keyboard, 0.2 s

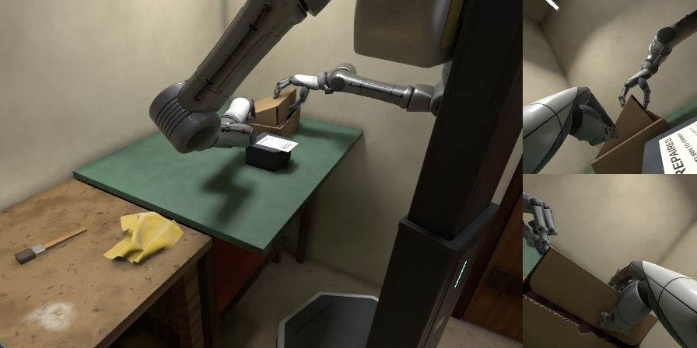R 106 422 1273, -46 87 20, -79 -50 35, 53, tips 15 27 133, 25 96 135, 6 97 135, -11 103 132. L -19 427 1125, 27 57 78, -18 82 -54, 0, tips 18 -45 135, 18 -55 136, 7 -48 71, -11 -45 63. Base. Camera 1350, 1 50 87, 100 -3 0

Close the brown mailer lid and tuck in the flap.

R> x15
